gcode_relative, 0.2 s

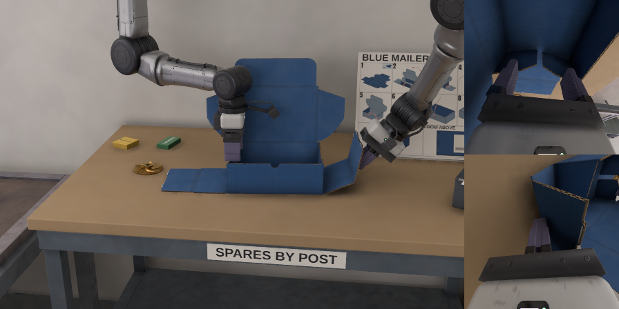R 106 -352 60, -25 60 -76, -30 71 64, 0. L -11 -60 87, -1 -1 -100, -93 -37 1, 77. Base. Camera -1282 -699 622, 83 42 -36, 45 -89 -1

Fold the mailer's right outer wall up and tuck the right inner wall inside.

T1 G91 G1 X-3.1 Y5.6 Z0.1 A-4.0 B-1.1 C0.1 S30.0
T2 G91 G1 X0.0 Y0.0 Z0.0 A0.0 B0.0 C0.0 S78.0
